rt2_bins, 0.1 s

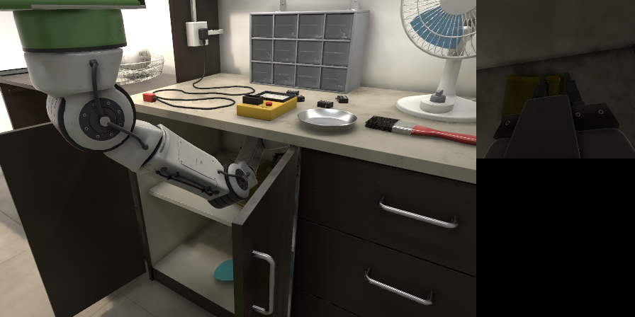R 1098 -13 487, 72 3 -69, 4 -100 0, 33. Camera 49 -480 1018, 75 52 -41, 56 -83 -2

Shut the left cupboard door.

0 126 130 128 128 128 128 164
